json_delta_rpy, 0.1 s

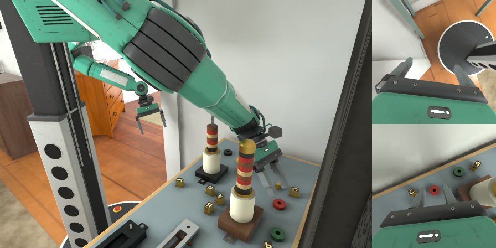R 639 -240 841, 44 -46 -77, -72 -70 0, 45. L 166 264 777, 29 -28 -92, -88 -46 -14, 110. Base. Camera 451 -747 1254, -11 91 -40, 99 10 -3

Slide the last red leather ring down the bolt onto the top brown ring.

{"right": {"position": {"x": 2.3, "y": -1.9, "z": -6.0}}}
